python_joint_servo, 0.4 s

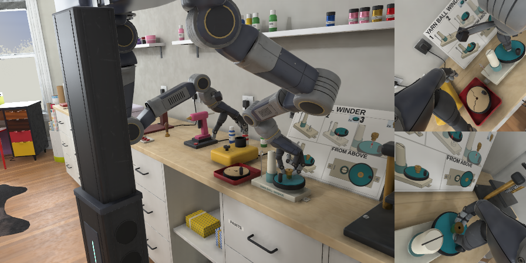R joints 29 54 -111 81 23 -87 125, 473 -160 86, 0 1 -100, 62 -79 -1, 19, tips 13 29 124, 23 64 125, 6 62 125, -10 43 56, -22 41 51. L joints -11 3 -7 108 1 -76 -2, 435 75 184, -2 1 -100, -94 35 2, 96, tips 15 21 118, 21 -115 119, 4 -115 120, -13 -116 117, -28 -112 96. Torso joints 806. Base. Camera -427 -718 522, 64 73 -26, 74 -67 -6
right.servo_j([0.502, 0.946, -1.929, 1.408, 0.403, -1.522, 2.178])
right.gripper.move(0.019)
right.move_thumb(0.013, 0.029, 0.124)
right.move_index(0.023, 0.064, 0.125)
right.move_middle(0.006, 0.062, 0.125)
right.move_ring(-0.010, 0.043, 0.056)
right.move_little(-0.022, 0.041, 0.051)
left.servo_j([-0.193, 0.059, -0.126, 1.887, 0.026, -1.322, -0.039])
left.gripper.move(0.096)
left.move_thumb(0.015, 0.021, 0.118)
left.move_index(0.021, -0.115, 0.119)
left.move_middle(0.004, -0.115, 0.120)
left.move_ring(-0.013, -0.116, 0.117)
left.move_little(-0.028, -0.112, 0.096)
torso.move(0.806)
base.move(0.000, 0.000, 0.000)

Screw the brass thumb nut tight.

right.servo_j([0.204, 0.870, -1.477, 0.990, 0.608, -1.833, 2.636])
right.gripper.move(0.004)
right.move_thumb(0.017, 0.047, 0.119)
right.move_index(0.022, 0.057, 0.123)
right.move_middle(0.006, 0.056, 0.123)
right.move_little(-0.021, 0.041, 0.052)
left.servo_j([-0.193, 0.059, -0.126, 1.888, 0.026, -1.323, -0.038])
left.move_thumb(0.014, 0.021, 0.118)
left.move_little(-0.028, -0.112, 0.097)
